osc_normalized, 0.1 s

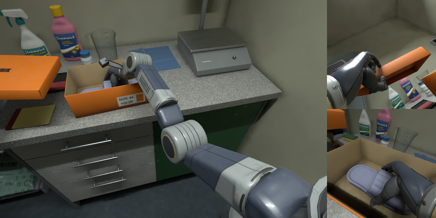R 735 66 41, -2 47 -88, 98 17 7, 96, tips 15 -14 122, 21 104 125, 4 108 125, -13 109 121, -28 106 101. L 603 392 194, 93 -36 -12, -8 13 -99, 18, tips 16 -23 108, 17 -68 109, 6 -45 63, -10 -43 56, -22 -42 51. Camera 113 -17 522, 67 -17 -72, -24 -97 0

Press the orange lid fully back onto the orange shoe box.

[0.000, 0.000, 0.000, 0.000, 0.000, 0.000, -1.00, 0.000, 0.000, 0.000, 0.000, 0.000, 0.000, 0.000, 0.000, 0.000, 0.000, 0.000, 0.000, 0.000, 0.000, 0.000, 0.000, 0.000, 0.000, 0.000, 0.000, 0.000, 0.93, 0.000, 0.000, 0.000, 0.000, 0.000, 0.000, 0.000, 0.000, 0.000, 0.000, 0.000, 0.000, 0.000, 0.000, 0.000]
